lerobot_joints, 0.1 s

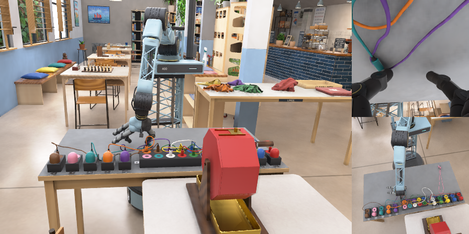R joints 24 67 0 83 -13 55 85, 620 -314 33, -43 -1 -90, -15 -99 8, 69, tips 0 -49 175, 30 124 157, 0 44 175, -30 124 157. Torso joints 639. Base. Camera 1984 -549 614, -91 29 -31, 30 95 4
{"j1.pos": 24.2, "j2.pos": 66.6, "j3.pos": -0.5, "j4.pos": 82.8, "j5.pos": -13.0, "j6.pos": 54.6, "j7.pos": 84.8, "grip.pos": 45, "thumb_x.pos": 0.0, "thumb_y.pos": -48.7, "thumb_z.pos": 174.7, "index_x.pos": 30.3, "index_y.pos": 124.4, "index_z.pos": 157.0, "middle_x.pos": 0.0, "middle_y.pos": 43.9, "middle_z.pos": 175.4, "ring_x.pos": -30.3, "ring_y.pos": 124.4, "ring_z.pos": 157.0, "t1.pos": 639.1, "forward.pos": 0.0, "left.pos": 0.0, "turn_left.pos": 0.0}

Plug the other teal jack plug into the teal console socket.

{"j1.pos": 23.5, "j2.pos": 64.7, "j3.pos": -0.5, "j4.pos": 84.2, "j5.pos": -13.8, "j6.pos": 55.0, "j7.pos": 83.5, "grip.pos": 34, "thumb_x.pos": 0.0, "thumb_y.pos": -37.7, "thumb_z.pos": 159.7, "index_x.pos": 30.3, "index_y.pos": 124.7, "index_z.pos": 156.7, "middle_x.pos": 0.0, "middle_y.pos": 34.9, "middle_z.pos": 160.4, "ring_x.pos": -30.3, "ring_y.pos": 124.7, "ring_z.pos": 156.8, "t1.pos": 639.1, "forward.pos": 0.2, "left.pos": 0.0, "turn_left.pos": 0.0}
